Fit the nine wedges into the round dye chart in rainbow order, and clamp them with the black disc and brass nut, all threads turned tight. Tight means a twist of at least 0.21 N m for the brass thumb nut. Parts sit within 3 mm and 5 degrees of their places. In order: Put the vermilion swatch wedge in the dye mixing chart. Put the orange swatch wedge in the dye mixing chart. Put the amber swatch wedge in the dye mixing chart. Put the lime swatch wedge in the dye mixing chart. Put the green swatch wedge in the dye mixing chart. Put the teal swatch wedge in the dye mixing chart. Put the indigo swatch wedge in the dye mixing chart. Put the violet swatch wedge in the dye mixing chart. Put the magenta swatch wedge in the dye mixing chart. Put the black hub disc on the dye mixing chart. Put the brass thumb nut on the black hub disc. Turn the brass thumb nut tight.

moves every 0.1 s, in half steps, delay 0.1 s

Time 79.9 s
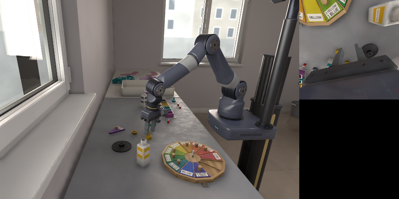C519 R503613454491599507437500422037e571508484

R412498583506516506500
R409498585504516504500
R409498585504516504500
R412498583506516506500
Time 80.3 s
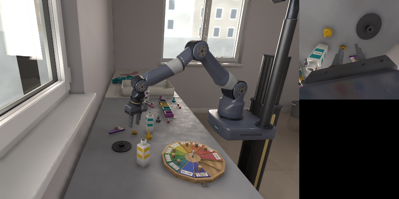C519 R483613473489599511428500431037e560516491

R412502583506514506500
R418510578504512504500
R440526558
R465540535
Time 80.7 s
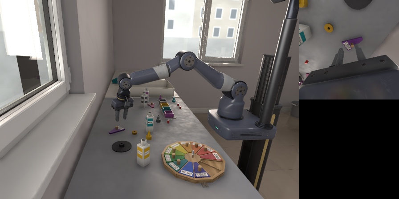C519 R463614490488598516421500439037e549531498

R486534514
R496522504
R500510500
R502504500
